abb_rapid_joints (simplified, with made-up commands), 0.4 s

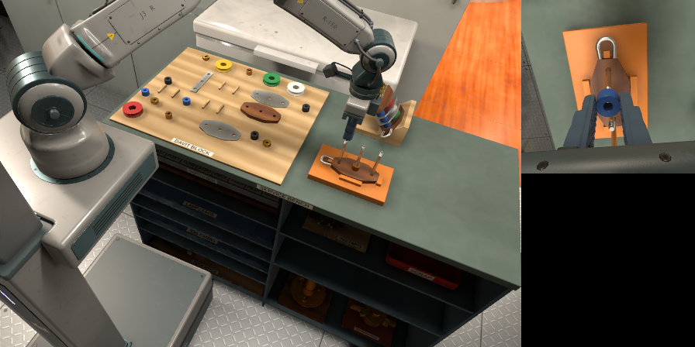R joints 38 56 -31 71 29 60 20, 428 -520 953, -1 -1 -100, 100 -4 -1, 22. Torso joints 586. Base. Camera -315 -535 1585, 62 20 -76, 38 -92 7
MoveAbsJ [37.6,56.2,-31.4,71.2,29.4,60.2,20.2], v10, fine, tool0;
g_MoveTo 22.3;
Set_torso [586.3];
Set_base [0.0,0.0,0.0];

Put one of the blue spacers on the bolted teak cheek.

MoveAbsJ [37.7,57.1,-30.9,71.6,29.7,59.1,20.0], v40, fine, tool0;
g_MoveTo 0.0;
